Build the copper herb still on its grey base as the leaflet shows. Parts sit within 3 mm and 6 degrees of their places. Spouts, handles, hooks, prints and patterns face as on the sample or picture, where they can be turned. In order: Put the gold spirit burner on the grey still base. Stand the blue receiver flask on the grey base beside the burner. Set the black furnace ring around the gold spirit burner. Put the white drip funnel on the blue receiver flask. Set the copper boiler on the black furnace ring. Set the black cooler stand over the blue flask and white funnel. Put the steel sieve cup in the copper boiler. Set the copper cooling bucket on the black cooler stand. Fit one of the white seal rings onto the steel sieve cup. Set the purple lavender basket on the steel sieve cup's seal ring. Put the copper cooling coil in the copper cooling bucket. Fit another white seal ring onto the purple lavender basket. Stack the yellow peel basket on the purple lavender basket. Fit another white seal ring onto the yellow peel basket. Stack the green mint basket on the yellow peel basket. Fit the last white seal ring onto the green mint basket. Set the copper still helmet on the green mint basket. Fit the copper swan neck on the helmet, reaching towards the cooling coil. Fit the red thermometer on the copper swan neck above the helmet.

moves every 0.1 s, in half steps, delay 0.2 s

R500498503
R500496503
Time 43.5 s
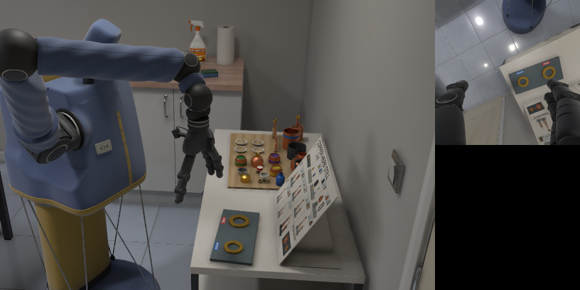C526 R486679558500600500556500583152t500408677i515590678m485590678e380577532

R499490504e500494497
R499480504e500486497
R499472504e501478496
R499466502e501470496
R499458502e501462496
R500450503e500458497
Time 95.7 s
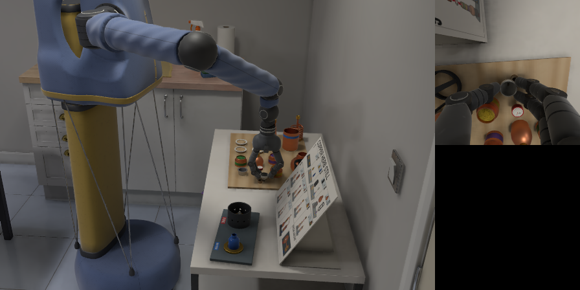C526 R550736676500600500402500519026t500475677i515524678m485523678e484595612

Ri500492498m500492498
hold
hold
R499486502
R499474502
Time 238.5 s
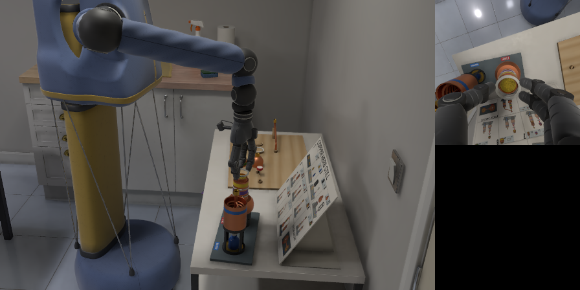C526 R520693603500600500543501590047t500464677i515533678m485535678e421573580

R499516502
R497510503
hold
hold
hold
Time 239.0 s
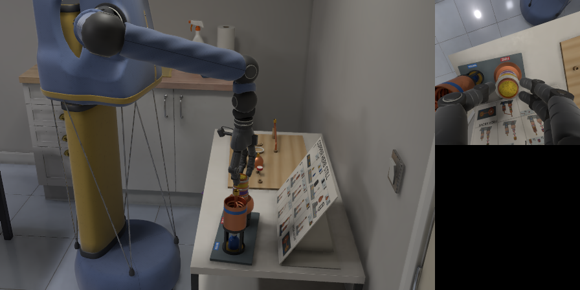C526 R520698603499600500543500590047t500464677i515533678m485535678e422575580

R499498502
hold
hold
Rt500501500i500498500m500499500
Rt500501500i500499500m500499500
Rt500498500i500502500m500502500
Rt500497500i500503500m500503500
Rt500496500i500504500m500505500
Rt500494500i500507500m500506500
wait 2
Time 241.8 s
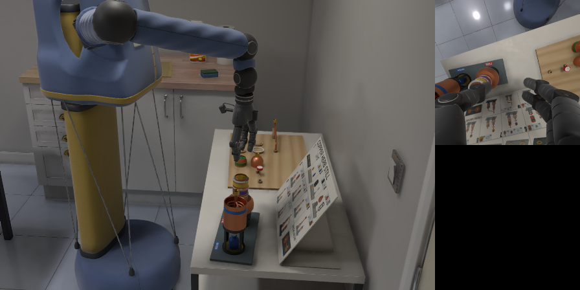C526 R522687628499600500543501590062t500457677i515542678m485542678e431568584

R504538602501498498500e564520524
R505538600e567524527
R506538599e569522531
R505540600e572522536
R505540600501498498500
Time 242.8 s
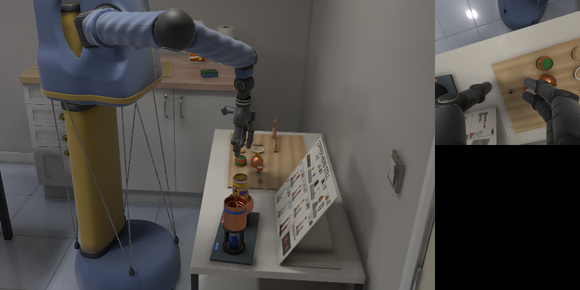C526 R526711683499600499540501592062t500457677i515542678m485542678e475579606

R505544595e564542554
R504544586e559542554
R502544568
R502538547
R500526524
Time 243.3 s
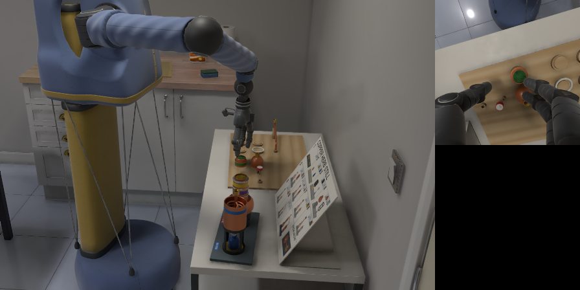C526 R528723707500600499540501592062t500457677i515542678m485542678e492588622

R499514510
hold
hold
hold
hold
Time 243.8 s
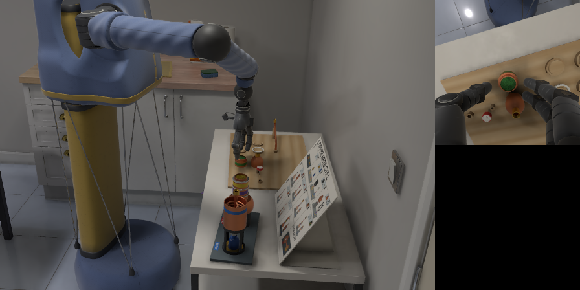C526 R528728711500600500540500592062t500457677i515542678m485542678e494591624

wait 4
R499506502
R499514502
R499528502
R499538502e506524505
R497538503e505528504
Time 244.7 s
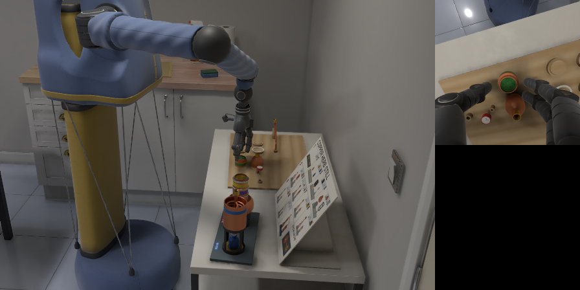C526 R528732711500600500540500592062t500457677i515542678m485542678e495594624

R499528504e503522503
R499518502500500500500e500520500
R500506500
hold
hold
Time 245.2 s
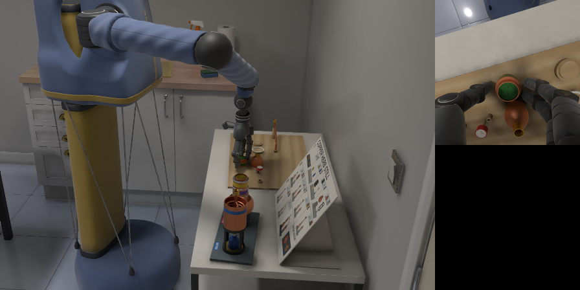C526 R528739711500600500540500592062t500457677i515542678m485542678e496599625

hold
Rt500504500i500496500m500496500
Rt500505500i500495500m500495500
Rt500505500i500495500m500495500
Rt500505500i500495500m500495500
Rt500505500i500495500m500495500
Rt500505500i500495500m500495500
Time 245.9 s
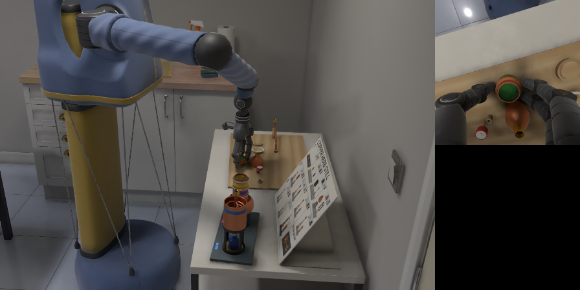C526 R528739711500600500540500592053t500462677i515537678m485537678e496599625

Rt500505500i500495500m500495500
Rt500501500i500495500m500499500
Rt500505499i500497499m500497499
Rt500511497i500493498m500493498
Rt500515495i500490497m500489497
Rt500514496
Rt500514496i500489497m500489497
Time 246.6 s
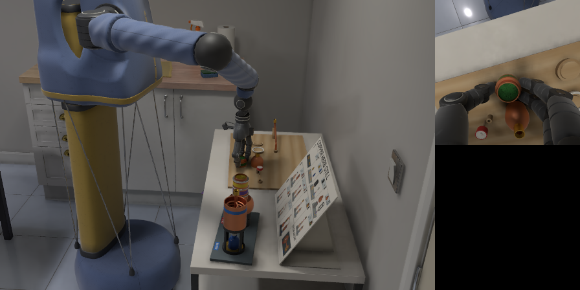C526 R528739711500600500540500592042t500467677i515532678m485532678e496599625

hold
hold
R499486504
R499470504
R499444502
R497422500e486448488
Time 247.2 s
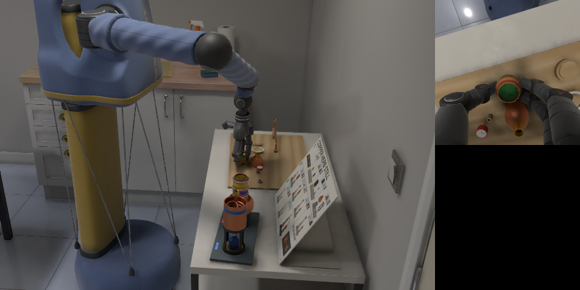C526 R528736711500600500540500592042t500468676i515532678m485532678e495597625

R497402497e482430487
R498392490e473426479
R497390476e461428471
R496398459e451434462
R494424434e437452447
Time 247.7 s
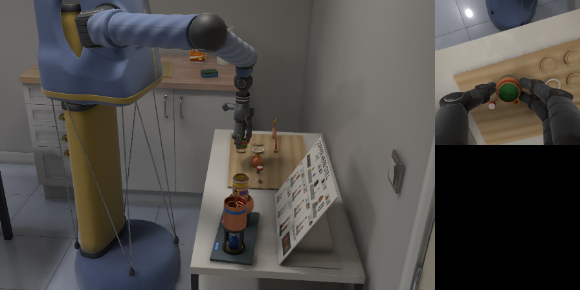C526 R528711708501600500540500592042t500468676i515532678m485532678e489579620

R493452408e423472433
R492470394e417486430
R491474391e416490435
R493474393e418490442
R493474393e415496442
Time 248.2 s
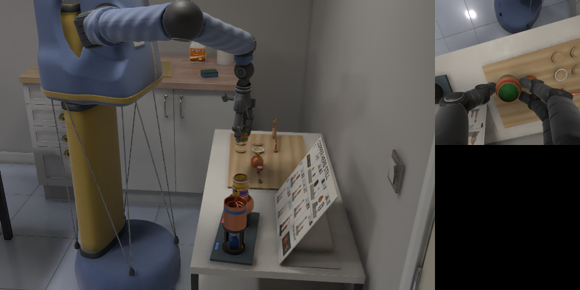C526 R526698684500600500540500592042t500468676i515532678m485532678e469571604

R490476393499500502500e419494450
R491476391
R493474393
R491474391
R491474391e426496467
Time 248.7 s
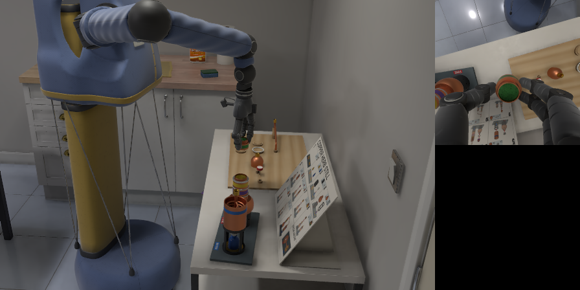C526 R524692655499600501539499592042t500468676i515532678m485532678e447569591

R492474394e433494473
R493474393e439502476
R493476393e440504477
R493476393e445502481
R492476397e452502485
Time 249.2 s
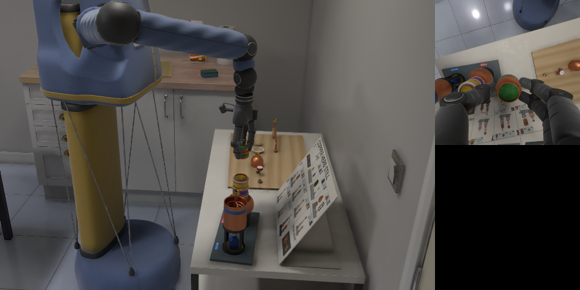C526 R522687625499600501539499592042t500468676i515532678m485532678e428568583

R493488414e464508487
R494500434e478508492
R496516462
R499522483
R498520499
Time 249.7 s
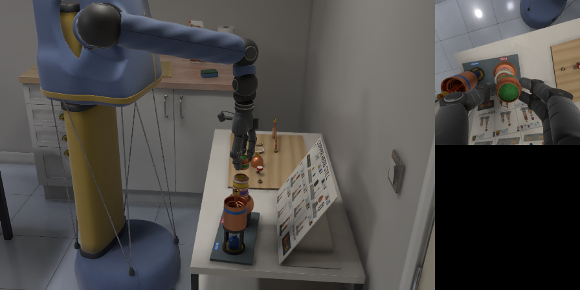C526 R520685604499600501540499592042t500468676i515532678m485532678e420569580

R499512502
R499504504
hold
hold
hold
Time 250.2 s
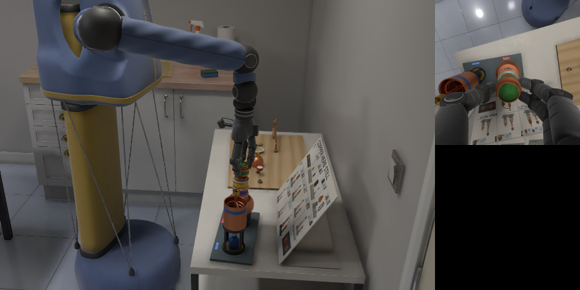C526 R520690603499600500540500592042t500468676i515532678m485532678e421571580

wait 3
R497504503501500498500
R497512503
R497516503
R499516502
R499512502
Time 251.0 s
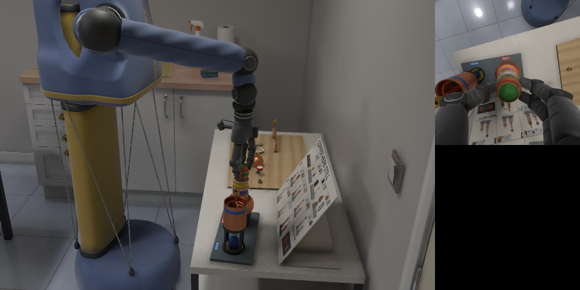C526 R520692603500600501540499592042t500468676i515532678m485532678e421573580

R499506504
R499502504
hold
hold
R497498503t500507499i500494499m500494499
Rt500501500i500499500m500499500
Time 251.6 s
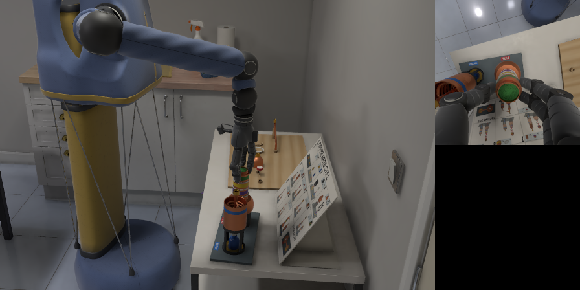C526 R520695603500600501540499592043t500467677i515532678m485532678e421574580

Rt500499500i500502500m500502500
Rt500498500i500503500m500503500
Rt500496500i500504500m500504500
Rt500492500i500507500m500507500
hold
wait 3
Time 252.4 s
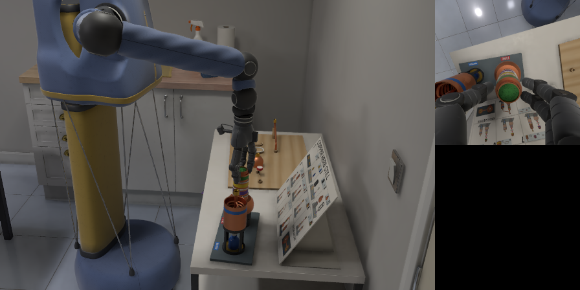C526 R520695603500600501540499592058t500459677i515540678m485540678e421574579

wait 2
R499484502t500498500i500502500m500502500
R500470503
R499444504t500499500m500501500e495478503
R499428513e495468506
R507432543500496500500
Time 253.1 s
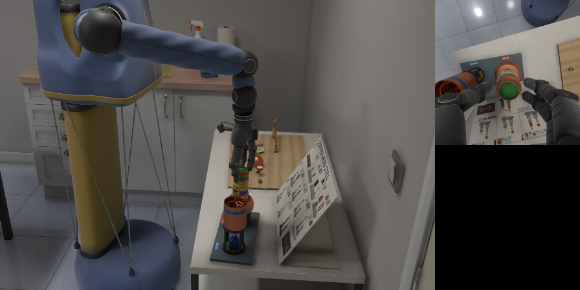C526 R520691603500600501540499592063t500456676i515542678m485542678e420572580

R515452577502492501500
R521484598500488503500
R521512604499484502500e559492520
R520528605500478500500e565500523
R518530607501474498500e565506523
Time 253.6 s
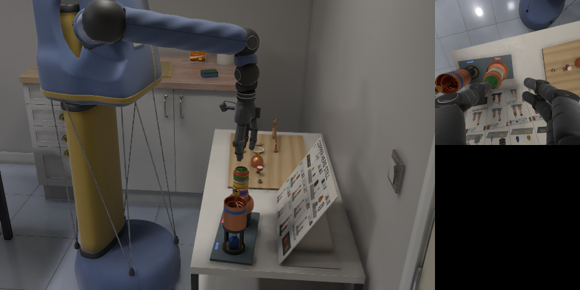C526 R524680619499600501533499594063t500456676i515542678m485542678e429566584

R517530605501472498500e565504525
R518530604501472498500
R520530605501472498500
R520532605500472500500
R518532604502472501500e576508540
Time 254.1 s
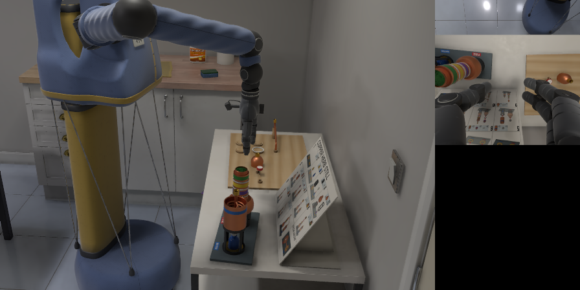C526 R529689646500600500510500600063t500456676i515542678m485542678e448566592

R520532605503472500500e575510542
R518530604501472498500e574516543
R518532604501472498500e577516552
R518532604501470498500
R520530605501470498500
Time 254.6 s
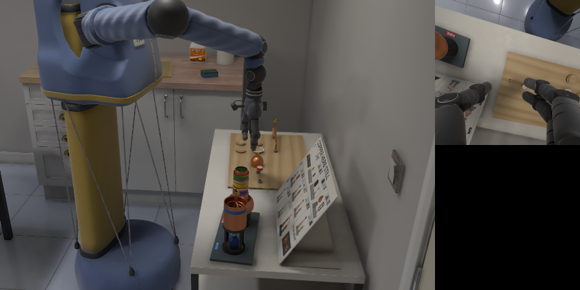C526 R535698674499600500483500599063t500456676i515542678m485542678e470568605

R520530605501472498500
R519532602500472500500e574520567
R518532604498472499500e571518570
R520530605500472497500e567522572
R518532604501472498500e564528575
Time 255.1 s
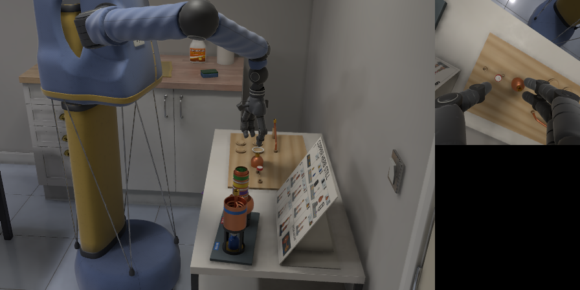C526 R541707701499600500457500590063t500456676i515542678m485542678e491573624

R519532602501472498500e562528578
R519534602501474498500e558526580
R518538601501478498500
R517548592500482500500
R514556581500488500500
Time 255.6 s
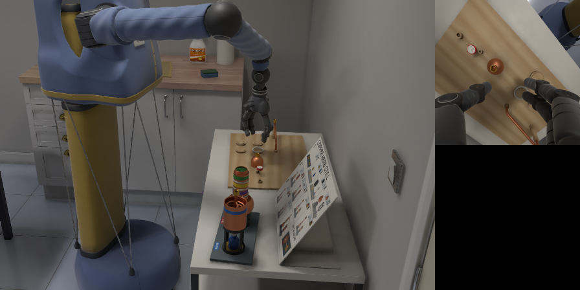C526 R547717728499600500436500577063t500456676i515542678m485542678e508579646

R509558556500494497500
R504550532500496497500
R502532513e508524512
R499518504501500498500e503512505
Re500506497
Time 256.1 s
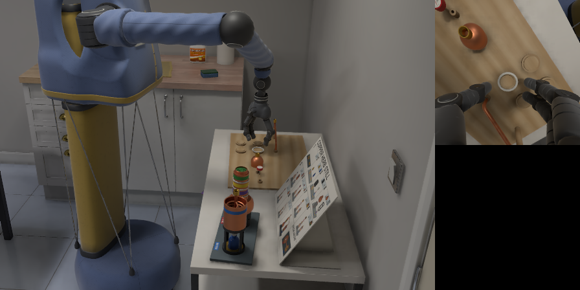C526 R550731743499600499430500571063t500456676i515542678m485542678e515590659

hold
hold
hold
hold
hold
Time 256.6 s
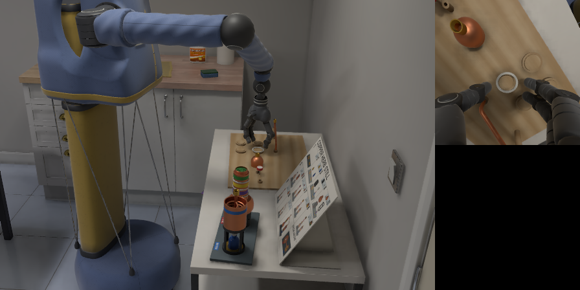C526 R550733743500600500430500572063t500456676i515542678m485542678e515590659

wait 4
R499500502
hold
hold
hold
R500506503
R500516503
R500526503
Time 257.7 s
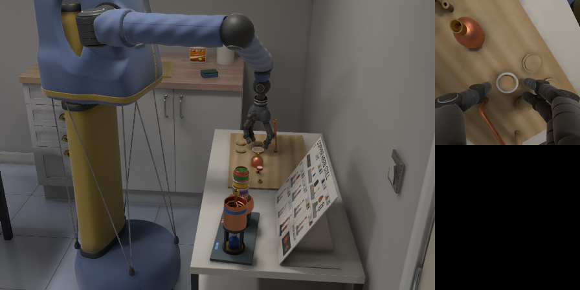C526 R550733743500600500430500572063t500456676i515542678m485542678e515591659

R500530503
R499524502
R499512502
hold
hold
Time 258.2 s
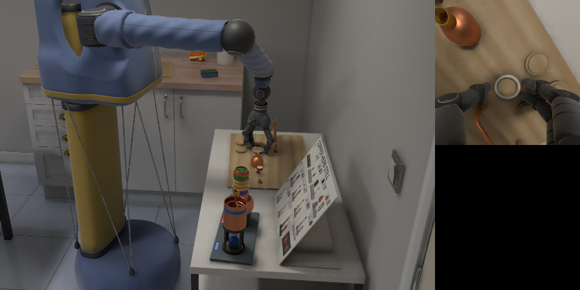C526 R550740743500600500430500572063t500456676i515542678m485542678e516596660

hold
Rt500505500i500495500m500495500
hold
Rt500505500i500495500
Rt500505500i500495500m500495500
Rt500505500i500495500m500495500
Rt500505500i500495500m500495500
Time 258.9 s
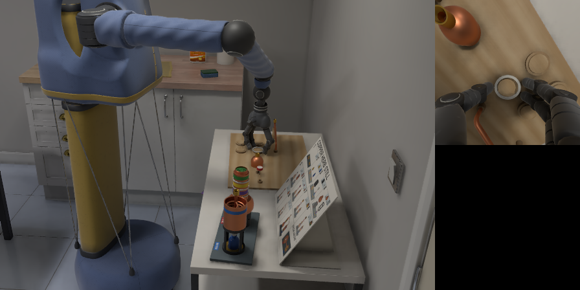C526 R550740743500600500430500572053t500461677i515538678m485538678e516596660

Rt500501500i500495500m500495500
Rt500502500i500499500m500499500
Rt500503499i500499499m500499499
Rt500504499
Rt500505499i500498499m500498499
Ri500497500m500497500
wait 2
R499488502
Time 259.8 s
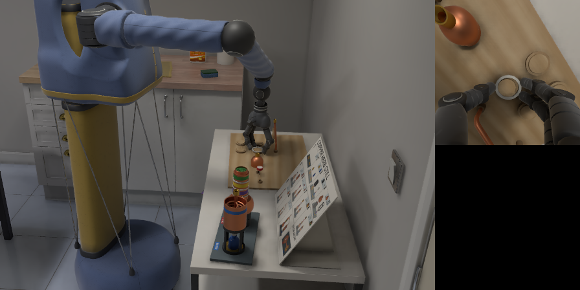C526 R550740743500600500430500572047t500465677i515534678m485534678e516596660

R497474500
R497454492
R494440479e486456474
R490430454500502500500e473446452
R484430430499504502500e462446434
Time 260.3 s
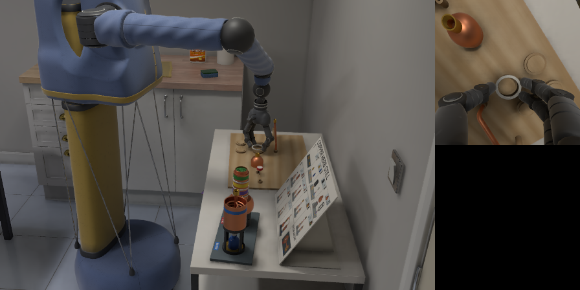C526 R550733742500600500430500572046t500465677i515534678m485534678e514590656

R480438411499506502500e452458421
R478448404499508502500e445460414
R478454401502510501500e439466415
R478458401499512502500
R479458399499512502500
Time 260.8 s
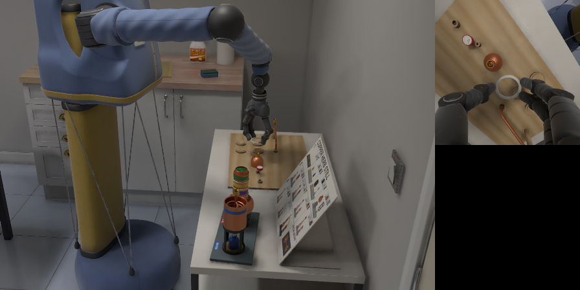C526 R545718720500600500434500575046t500465677i515534678m485534678e500577635

R478458398499510502500
R478456398499510502500e427472425
R478458398499510502500e426470433
R479458399499512502500e423474436
R478458401499512502500e421482436
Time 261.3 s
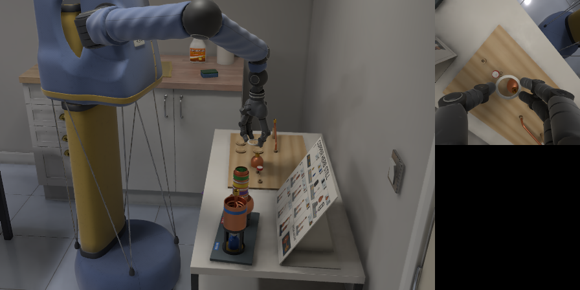C526 R539707692500600500442500581046t500465677i515534678m485534678e481569615

R479456399499510502500e420482440
R478458398497510500500e420482446
R478458398497512500500e419482450
R479456399499512502500e419484453
R479456399499510502500e421488457
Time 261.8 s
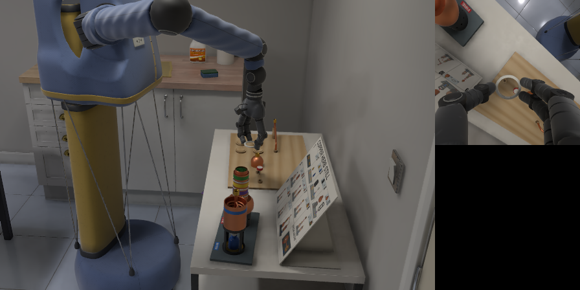C526 R533696665500600500450500587046t500465677i515534678m485534678e459563599

R478458401497510500500e424496460
R476458400497512500500e425498464
R479458399499512502500e429494469
R479456399499510502500e430492473
R479458399497508500500e433496476
